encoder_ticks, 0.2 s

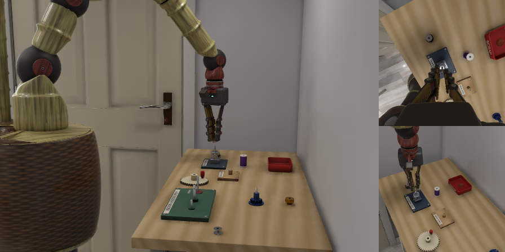R joints 8 26 28 85 0 40 -32, 642 -90 111, 1 -1 -100, 41 -91 1, 11. Torso joints 296. Base. Camera -414 -1369 453, 58 79 -18, 81 -59 0
2143,2347,2364,3011,2045,2505,1680,11,296,0,0,2048

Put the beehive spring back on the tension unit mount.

2144,2354,2365,3007,2047,2503,1626,10,296,0,0,2048
